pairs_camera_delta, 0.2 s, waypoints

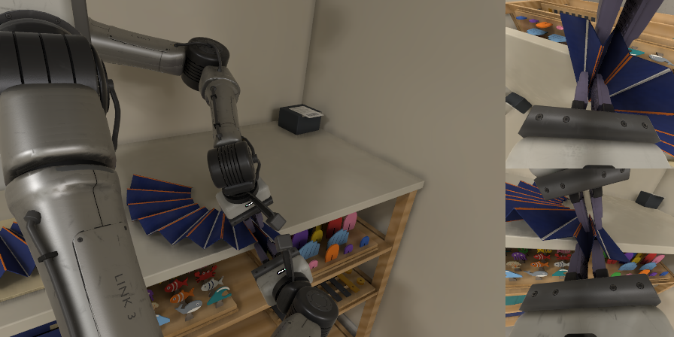R 26 165 713, -39 -45 81, 88 -44 18, 11. L 0 112 749, 22 68 70, -86 47 -20, 10. Base. Camera 1315, 7 -89 -46

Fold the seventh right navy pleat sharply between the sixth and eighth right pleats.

R: position x=-3 y=-1 z=-1 rotation rx=-0.8 ry=-0.2 rz=+1.3 grip=+11 | L: position x=+2 y=+2 z=+2 rotation rx=-1.8 ry=-1.9 rz=+2.4 grip=-3 | base forward=+0 left=+0 turn_left=+0.0
